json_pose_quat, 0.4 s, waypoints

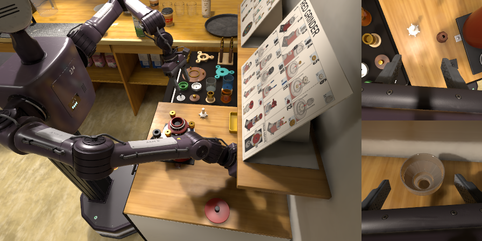R 810 -114 108, 77 13 -62, 17 -99 0, 110. L 496 229 198, 34 -16 -93, -42 -91 0, 67. Base. Camera 659 -541 856, -16 63 -76, 98 16 -7
{"right": {"position": [0.810, -0.114, 0.108], "rotation": [0.038, -0.896, -0.076, -0.436], "gripper": 0.110}, "left": {"position": [0.496, 0.229, 0.198], "rotation": [0.042, 0.958, -0.212, 0.186], "gripper": 0.067}, "base": [0.000, 0.000, 0.000]}

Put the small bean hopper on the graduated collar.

{"right": {"position": [0.853, -0.108, 0.075], "rotation": [0.034, -0.895, -0.073, -0.438], "gripper": 0.109}, "left": {"position": [0.496, 0.228, 0.198]}}
